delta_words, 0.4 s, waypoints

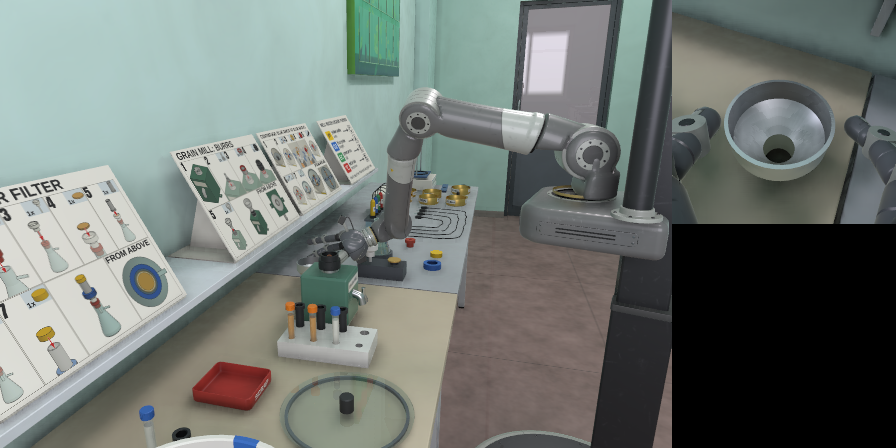R -78 526 1396, -91 41 -11, -12 0 99, 110, tips 0 -68 176, 30 124 157, 0 65 178, -30 124 158. Camera 1397, -1 28 96, 100 2 0

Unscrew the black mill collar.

R right 15 up 12 tipnear 1 cw 2 tipright 1 close 1t500501500i500500500m500500500r500501499
